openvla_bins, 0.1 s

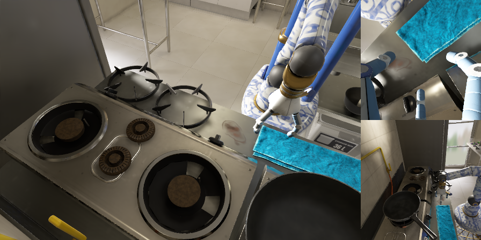R 306 15 732, 0 63 78, -13 77 -62, 103, tips 0 -60 147, 52 30 147, -52 30 147. Base. Camera 717, 0 -63 -78

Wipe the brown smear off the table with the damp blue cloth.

130 129 129 128 136 139 187 128 128 128 128 128 128 128 128 128 128 128 128
